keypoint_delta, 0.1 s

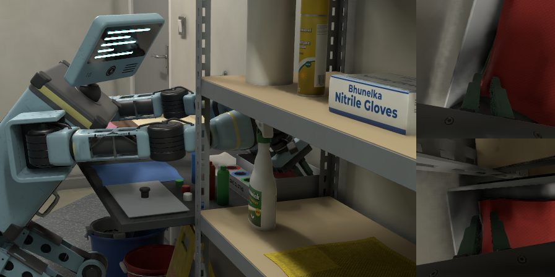R 296 534 1805, 58 81 -1, -74 52 -42, 15. L 231 536 1985, 51 86 1, -79 47 -40, 15. Base. Camera 576, 0 22 98, 100 -1 0

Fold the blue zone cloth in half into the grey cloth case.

R499490499501500500501500500 L499489500501501500501500500 B500500500
